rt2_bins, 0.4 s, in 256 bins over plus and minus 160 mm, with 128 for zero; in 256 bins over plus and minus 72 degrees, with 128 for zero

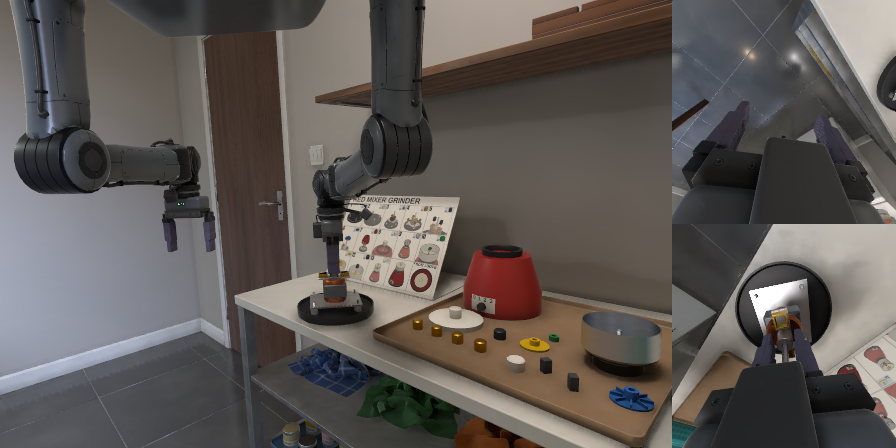R 403 -115 118, 0 0 -100, 99 10 0, 30. L 381 234 189, 0 0 -100, -15 -99 0, 94. Base. Camera -559 -178 365, 99 5 -14, 5 -100 -5

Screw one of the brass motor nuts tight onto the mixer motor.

0 137 82 144 127 128 125 145 128 128 128 128 128 128 0 128 128 128
